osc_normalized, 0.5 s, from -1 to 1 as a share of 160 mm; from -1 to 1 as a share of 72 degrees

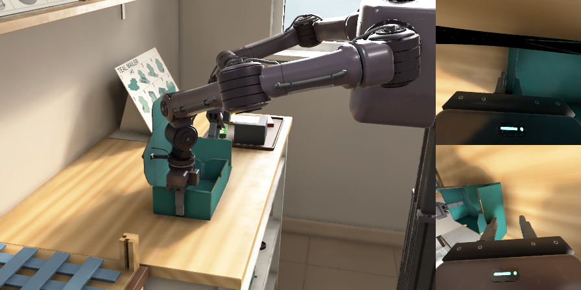R 545 -227 933, 0 59 -81, 1 -81 -59, 48. L 542 133 884, 1 0 -100, 2 -100 0, 9. Base. Camera 183 1295 1534, 21 -91 -36, -97 -23 2

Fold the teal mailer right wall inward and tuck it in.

[-0.010, 0.383, 0.112, 0.165, 0.005, 0.005, -0.24, 0.000, 0.000, 0.000, 0.000, 0.000, 0.000, 0.92, 0.000, 0.000, 0.000]
